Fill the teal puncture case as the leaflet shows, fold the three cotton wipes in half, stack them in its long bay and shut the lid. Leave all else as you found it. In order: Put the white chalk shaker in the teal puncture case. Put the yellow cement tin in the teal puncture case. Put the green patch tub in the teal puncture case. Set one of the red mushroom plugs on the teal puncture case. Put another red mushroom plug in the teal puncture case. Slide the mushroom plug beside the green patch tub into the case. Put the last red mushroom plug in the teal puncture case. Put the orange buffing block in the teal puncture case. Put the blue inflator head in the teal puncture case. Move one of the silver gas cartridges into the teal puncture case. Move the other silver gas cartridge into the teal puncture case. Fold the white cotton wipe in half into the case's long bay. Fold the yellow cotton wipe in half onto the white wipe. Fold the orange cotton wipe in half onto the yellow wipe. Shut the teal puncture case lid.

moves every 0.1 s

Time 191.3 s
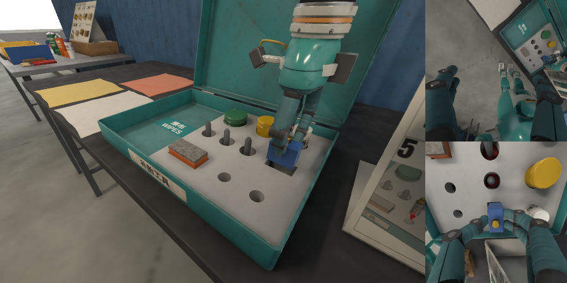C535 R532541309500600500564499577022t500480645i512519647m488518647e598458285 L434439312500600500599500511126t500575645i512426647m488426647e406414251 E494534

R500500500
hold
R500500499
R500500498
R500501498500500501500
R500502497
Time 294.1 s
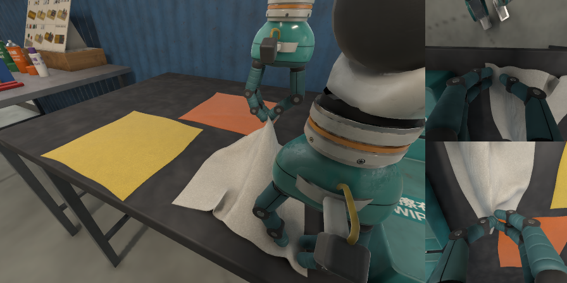C535 R528538327500600500411500546000t500494642i512505644m488503645e588468283 L526555277500600500411500546011t500514645i512486646m488486646e481437273 E500534

L507501495t500501500
L505501496
hold
Li500497501
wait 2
L500496500m500497502
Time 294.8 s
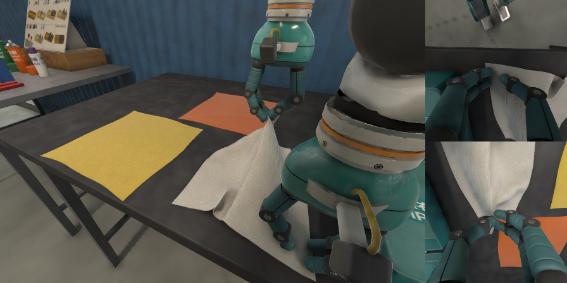C535 R528538327500600500411500546000t500494642i512505644m488503645e588468283 L528555276500600500411500546012t500515645i512486646m488486646e482438272 E500534

L501491499
L500486500i500499500m500501500
L498484501i500501500m500503499
L495486503i500502500
L492490504
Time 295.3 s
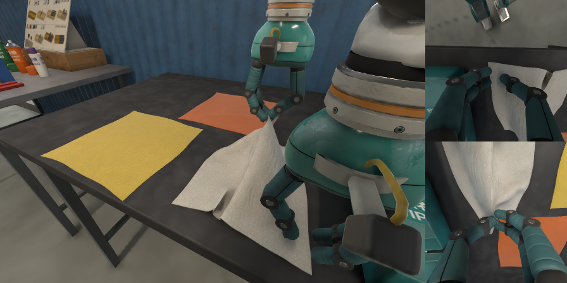C535 R528537327500600500411500546000t500494642i512505644m488503645e588468283 L527548276500600500411500546013t500515645i512485647m488485647e479433272 E500534

L487494507
L484497509
L483499509
L482500509
L482500509
